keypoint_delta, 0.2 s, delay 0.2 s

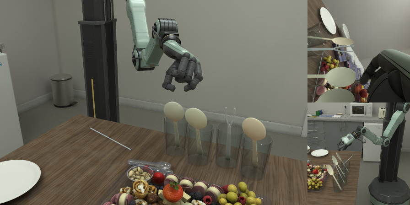R 75 256 758, -27 79 -55, 66 -26 -70, 23, tips 22 27 129, 22 86 131, 8 52 89, -13 48 79. Camera 490, 0 36 93, 100 -1 0

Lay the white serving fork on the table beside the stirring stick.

R565487468505478462514487485t500500500i500500500m500500500r500500500
